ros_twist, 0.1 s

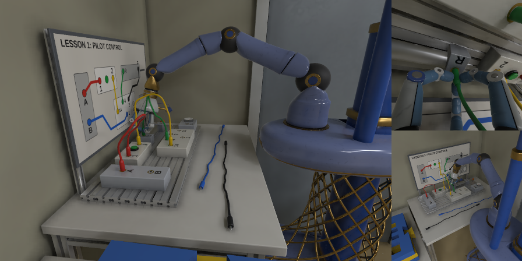R 709 8 76, 21 21 -95, 16 95 25, 10, tips 0 -15 132, 11 8 131, -10 5 131. Base. Camera 375 848 378, 12 -94 -32, -99 -12 -1

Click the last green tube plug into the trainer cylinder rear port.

twist: {linear: {x: -0.018, y: -0.007, z: 0.039}, angular: {x: 0.00, y: 0.00, z: 0.00}}
gripper: {position: 0.000}
thumb: {thumb_x: 0.000, thumb_y: 0.000, thumb_z: 0.000}
index: {index_x: 0.000, index_y: 0.000, index_z: 0.000}
middle: {middle_x: 0.000, middle_y: 0.000, middle_z: 0.000}
cmd_vel: {linear: {x: 0.000, y: 0.000}, angular: {z: 0.00}}
